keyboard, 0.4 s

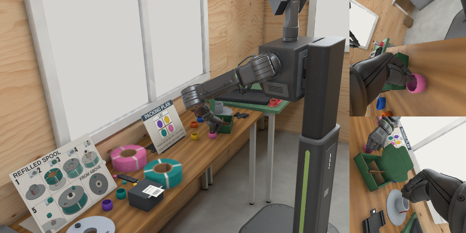R 348 692 1954, -31 91 29, -95 -28 -13, 0, tips 12 34 104, 20 41 105, 5 41 105, -9 34 51, -18 34 46. L 168 841 1759, -10 97 24, -92 0 -40, 0, tips 13 -34 104, 14 -46 105, 5 -37 58, -8 -34 52, -17 -33 47. Base. Camera 871, -3 38 92, 100 7 0

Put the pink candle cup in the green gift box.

L> r10 middle 0 0 -3 ring 0 0 -2 little -1 0 -2
